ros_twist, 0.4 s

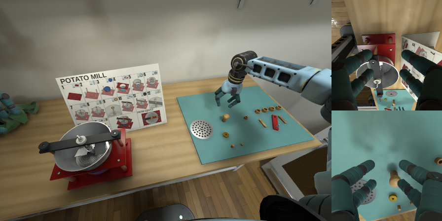R 538 -384 939, 0 -1 -100, -35 -94 1, 37, tips 19 -26 131, 19 27 131, -19 27 131, -19 -26 131. L 407 391 1127, 0 -18 -98, 100 0 0, 45, tips 18 30 131, 19 -31 131, -19 -30 131, -19 30 131. Base. Camera 132 -13 1411, 64 -11 -76, -16 -99 0

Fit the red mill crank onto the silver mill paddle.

right_twist: {linear: {x: 0.000, y: -0.003, z: -0.001}, angular: {x: 0.00, y: 0.00, z: 0.00}}
right_gripper: {position: 0.037}
right_thumb: {thumb_x: 0.000, thumb_y: 0.000, thumb_z: 0.000}
right_index: {index_x: 0.000, index_y: 0.000, index_z: 0.000}
right_middle: {middle_x: 0.000, middle_y: 0.000, middle_z: 0.000}
right_ring: {ring_x: 0.000, ring_y: 0.000, ring_z: 0.000}
left_twist: {linear: {x: 0.000, y: -0.004, z: 0.001}, angular: {x: 0.00, y: 0.00, z: 0.00}}
left_gripper: {position: 0.045}
left_thumb: {thumb_x: 0.000, thumb_y: 0.000, thumb_z: 0.000}
left_index: {index_x: 0.000, index_y: 0.000, index_z: 0.000}
left_middle: {middle_x: 0.000, middle_y: 0.000, middle_z: 0.000}
left_ring: {ring_x: 0.000, ring_y: 0.000, ring_z: 0.000}
cmd_vel: {linear: {x: -0.024, y: -0.255}, angular: {z: -0.379}}
